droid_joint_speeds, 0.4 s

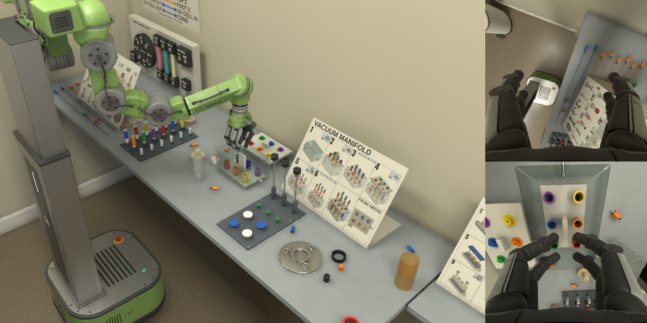R joints 24 4 50 53 127 138 -77, 506 -383 132, -3 0 -100, -100 -2 3, 21, tips 18 -18 147, 18 19 146, -18 19 147, -18 -19 147. L joints 85 11 78 26 114 155 -133, 122 686 284, 0 -1 -100, 95 32 0, 126, tips 18 74 147, 18 -74 147, -18 -74 147, -18 74 147. Torso joints 785. Base. Camera -505 -1670 1204, 51 64 -58, 78 -62 0

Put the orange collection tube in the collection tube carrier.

[0.03, -0.04, 0.03, 0.02, 0.00, 0.01, -0.03, 0.83, 0.000, 0.000, 0.000, 0.000, 0.000, 0.000, 0.000, 0.000, 0.000, 0.000, 0.000, 0.000, 0.03, -0.04, 0.06, 0.00, 0.00, 0.02, -0.04, 0.00, 0.000, 0.000, 0.000, 0.000, 0.000, 0.000, 0.000, 0.000, 0.000, 0.000, 0.000, 0.000, 0.000, -0.034, -0.020, 0.000]
